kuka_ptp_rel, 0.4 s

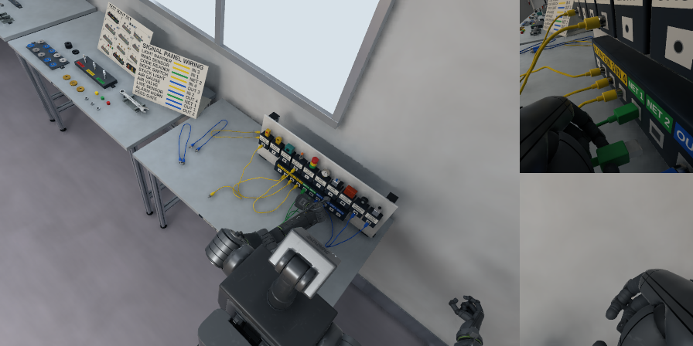R joints -11 55 33 113 84 -43 62, 507 -402 388, 56 79 -26, 82 -58 0, 14, tips 14 21 90, 15 58 92, 5 36 63, -8 34 55, -18 33 50. L joints 34 -1 -15 58 -39 -75 122, 652 233 51, 54 2 -84, 2 -100 -1, 5, tips 14 -26 91, 15 -49 92, 5 -38 53, -8 -36 48, -18 -35 43. Torso joints 799. Base. Camera -248 -58 1390, 51 33 -79, 67 -73 13

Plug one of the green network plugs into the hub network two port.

R: PTP_REL {A1 -0.09, A2 -0.06, A3 0.12, A4 0.10, A5 -0.02, A6 -0.03, A7 0.01}
L: PTP_REL {A1 2.05, A2 0.48, A3 -0.99, A4 -3.34, A5 1.11, A6 0.66, A7 2.63}
L: GRIP(0.0)
L: SET_index({index_x -0.1, index_y -0.1, index_z 0.2})
